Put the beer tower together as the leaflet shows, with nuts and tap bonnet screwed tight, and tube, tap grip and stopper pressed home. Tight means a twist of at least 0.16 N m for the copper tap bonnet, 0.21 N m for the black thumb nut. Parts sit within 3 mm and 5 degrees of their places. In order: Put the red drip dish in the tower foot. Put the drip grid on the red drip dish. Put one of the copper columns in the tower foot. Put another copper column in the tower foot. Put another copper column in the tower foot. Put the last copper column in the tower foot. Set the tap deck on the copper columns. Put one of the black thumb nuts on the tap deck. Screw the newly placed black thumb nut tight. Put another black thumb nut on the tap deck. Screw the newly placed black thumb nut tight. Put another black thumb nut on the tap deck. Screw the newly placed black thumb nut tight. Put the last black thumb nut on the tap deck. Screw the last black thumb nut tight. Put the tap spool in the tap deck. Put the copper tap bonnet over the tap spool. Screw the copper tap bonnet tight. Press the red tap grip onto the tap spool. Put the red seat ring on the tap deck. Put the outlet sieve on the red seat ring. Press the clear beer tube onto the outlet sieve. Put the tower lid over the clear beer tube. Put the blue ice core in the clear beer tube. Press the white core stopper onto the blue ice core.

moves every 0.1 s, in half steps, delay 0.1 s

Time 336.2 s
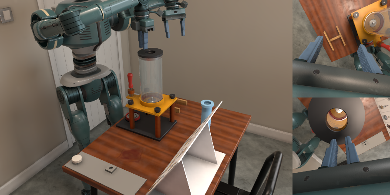C529 R485596534501600499559498419027e421557492 L532600575510597476408500461073e531563660

R413546433 L541570408499492498500
R417558438 L541570408499492498500e521496413
R421568442 L541572408499490498500
R428580445 L543572407497490499500
R439586452 L541572408498490501500
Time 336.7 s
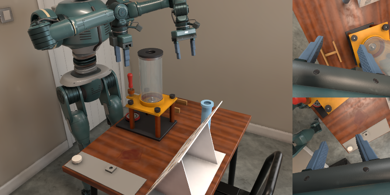C529 R466609519501600499559499419059e402565480 L542617553512597477411500455073e536562641

R456590466 L543570407500490500500
R474584480 L543570407499492498500
R488568491 L543572407499492498500
R496548498 L542570410499490498500
R498526501 L538564415497490499500
